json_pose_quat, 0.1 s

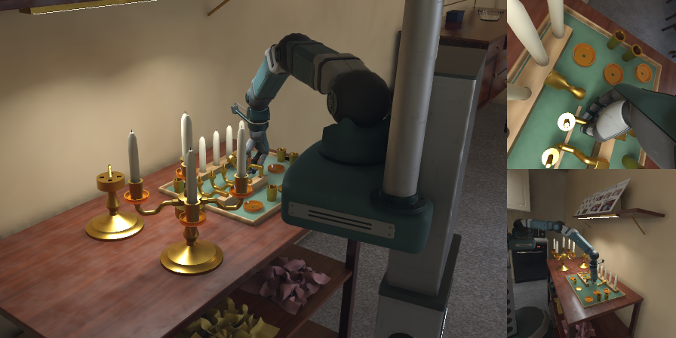R 515 -460 811, 30 52 -80, -40 -69 -60, 4, tips 15 37 124, 24 56 126, 5 56 125. Base. Camera -178 981 1503, 38 -83 -40, -90 -43 2
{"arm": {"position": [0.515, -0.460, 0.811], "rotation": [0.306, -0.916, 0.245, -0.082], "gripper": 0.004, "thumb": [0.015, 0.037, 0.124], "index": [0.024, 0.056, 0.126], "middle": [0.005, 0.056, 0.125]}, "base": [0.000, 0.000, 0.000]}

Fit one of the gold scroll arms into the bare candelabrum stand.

{"arm": {"position": [0.515, -0.457, 0.816], "rotation": [0.307, -0.918, 0.239, -0.080], "gripper": 0.000, "thumb": [0.017, 0.057, 0.116], "index": [0.022, 0.046, 0.122], "middle": [0.005, 0.047, 0.120]}}
